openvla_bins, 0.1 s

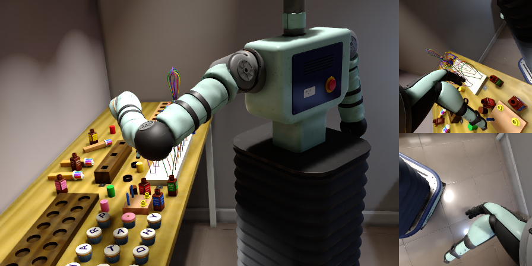R 548 354 1802, 28 89 -37, -15 42 89, 81, tips 13 -10 103, 18 89 104, 3 90 105. L -176 53 1409, -3 92 40, -30 37 -88, 81, tips 13 10 103, 18 -89 104, 3 -90 105. Base. Camera 1588, -6 -93 -37

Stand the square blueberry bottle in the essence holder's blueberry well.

128 128 128 128 128 128 255 128 128 128 128 128 128 128 128 128 136 131 125 127 134 126 255 128 128 128 128 128 128 128 128 128 128 128 128
